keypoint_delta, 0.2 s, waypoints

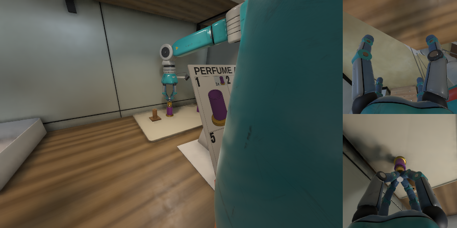R -9 159 593, 0 100 0, -69 0 -72, 9, tips 0 -11 123, 11 0 123, 0 12 123, -11 0 123. L -276 98 -52, 0 100 0, 51 0 86, 126, tips 0 73 123, 73 0 123, 0 -73 123, -73 0 123. Base. Head -60 23. Camera 263, 0 39 92, 100 0 0

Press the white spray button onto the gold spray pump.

R498504500497499494509500506t500516490i478500486m500477485r523500485 L500500500500500500500500500 B500500500 E505501
